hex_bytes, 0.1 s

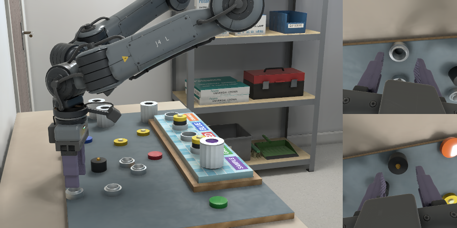R -242 400 1102, 0 100 0, -24 0 97, 54. L -208 412 924, 0 100 0, 2 0 100, 54. Base. Camera 474, 0 29 96, 100 1 0

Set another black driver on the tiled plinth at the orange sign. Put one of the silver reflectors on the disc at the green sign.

8137FA8138008008006D38037F68238008008006D4800800800
